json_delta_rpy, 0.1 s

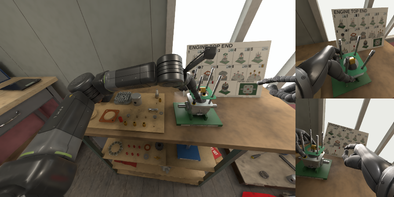R 528 -192 180, 29 49 -82, 92 9 38, 0, tips 33 78 94, 29 110 121, 5 40 64, -10 38 59, -22 37 55. L 559 11 144, 21 -56 -80, -94 -33 -1, 61, tips 15 4 124, 15 -99 125, 6 -45 66, -10 -42 59, -22 -40 53. Base. Head 25 30. Camera 168 37 409, 68 37 -64, 41 -91 -8

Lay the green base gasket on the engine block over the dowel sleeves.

{"left": {"position": {"x": 0.0, "y": -0.2, "z": -6.3}, "grip": 0.48}}
